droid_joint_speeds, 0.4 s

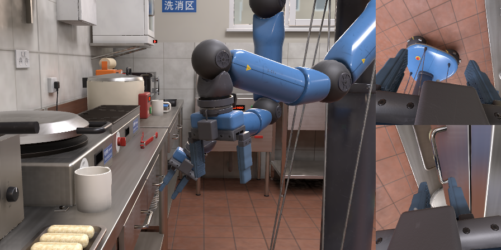R joints -8 -8 102 -27 -74 -34, 465 -260 129, 38 -39 -84, 59 -59 55, 32. L joints -13 42 63 0 -112 25, 627 93 280, -12 3 -99, 20 -98 -5, 94. Torso joints 685. Camera 1223 635 493, -67 -72 -14, -73 68 0

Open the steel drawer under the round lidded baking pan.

[0.16, 0.27, -0.71, -0.03, 0.46, 0.07, 0.69, 0.00, 0.00, 0.01, 0.00, 0.00, 0.00, 0.00, 0.000]
